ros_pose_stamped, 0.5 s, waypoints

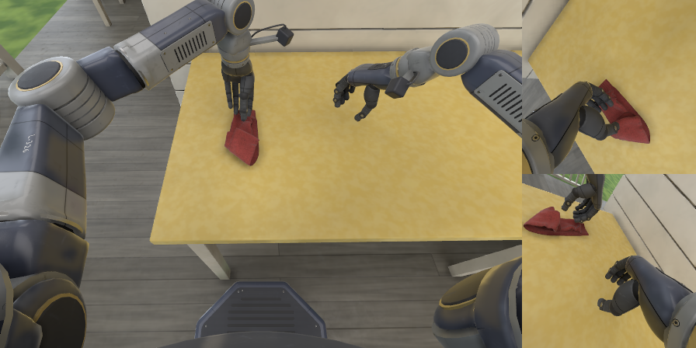R 544 -215 903, 5 5 -100, 76 65 7, 43, tips 15 18 125, 21 76 125, 4 76 126, -12 77 121, -28 78 109. L 559 40 875, -52 3 -85, -85 6 52, 34, tips 15 -23 125, 21 -72 126, 4 -72 125, -13 -72 122, -27 -74 109. Base. Head 0 58. Camera 103 -1 1312, 53 0 -85, 0 -100 0
right_pose: {position: {x: 0.5442, y: -0.2151, z: 0.9031}, orientation: {x: 0.417, y: 0.908, z: 0.033, w: 0.013}}
right_gripper: {position: 0.0435}
right_thumb: {thumb_x: 0.0150, thumb_y: 0.0178, thumb_z: 0.1245}
right_index: {index_x: 0.0208, index_y: 0.0761, index_z: 0.1254}
right_middle: {middle_x: 0.0039, middle_y: 0.0765, middle_z: 0.1257}
right_ring: {ring_x: -0.0123, ring_y: 0.0766, ring_z: 0.1214}
right_little: {little_x: -0.0280, little_y: 0.0783, little_z: 0.1094}
left_pose: {position: {x: 0.5586, y: 0.0399, z: 0.8751}, orientation: {x: 0.657, y: -0.703, z: -0.199, w: 0.186}}
left_gripper: {position: 0.0343}
left_thumb: {thumb_x: 0.0147, thumb_y: -0.0225, thumb_z: 0.1246}
left_index: {index_x: 0.0214, index_y: -0.0718, index_z: 0.1256}
left_middle: {middle_x: 0.0039, middle_y: -0.0718, middle_z: 0.1254}
left_ring: {ring_x: -0.0127, ring_y: -0.0724, ring_z: 0.1217}
left_little: {little_x: -0.0271, little_y: -0.0742, little_z: 0.1091}
base: {forward: 0.0000, left: 0.0000, turn_left: 0.000}
head: {pan: 0.000, tilt: 1.012}

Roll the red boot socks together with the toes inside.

right_pose: {position: {x: 0.5443, y: -0.2153, z: 0.9029}, orientation: {x: 0.417, y: 0.908, z: 0.033, w: 0.013}}
right_gripper: {position: 0.0438}
right_thumb: {thumb_x: 0.0151, thumb_y: 0.0182, thumb_z: 0.1245}
right_index: {index_x: 0.0208, index_y: 0.0760, index_z: 0.1254}
right_middle: {middle_x: 0.0040, middle_y: 0.0759, middle_z: 0.1257}
right_ring: {ring_x: -0.0123, ring_y: 0.0769, ring_z: 0.1214}
right_little: {little_x: -0.0279, little_y: 0.0778, little_z: 0.1094}
left_pose: {position: {x: 0.5513, y: 0.0423, z: 0.8867}, orientation: {x: 0.647, y: -0.754, z: -0.084, w: 0.079}}
left_gripper: {position: 0.0450}
left_thumb: {thumb_x: 0.0146, thumb_y: -0.0166, thumb_z: 0.1246}
left_index: {index_x: 0.0214, index_y: -0.0763, index_z: 0.1256}
left_middle: {middle_x: 0.0039, middle_y: -0.0764, middle_z: 0.1254}
left_ring: {ring_x: -0.0127, ring_y: -0.0769, ring_z: 0.1218}
left_little: {little_x: -0.0271, little_y: -0.0790, little_z: 0.1091}
head: {pan: -0.002, tilt: 1.011}
